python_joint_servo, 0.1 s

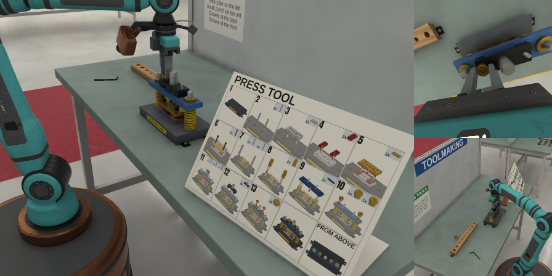R joints 52 -16 108 0 88 157, 321 -338 1029, 0 0 -100, -50 -87 0, 26. Base. Camera -568 -1053 1418, 74 47 -48, 54 -84 3
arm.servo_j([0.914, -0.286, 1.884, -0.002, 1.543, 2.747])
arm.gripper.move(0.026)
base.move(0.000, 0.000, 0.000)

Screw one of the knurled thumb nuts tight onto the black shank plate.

arm.servo_j([0.914, -0.285, 1.883, -0.002, 1.545, 2.963])
arm.gripper.move(0.017)
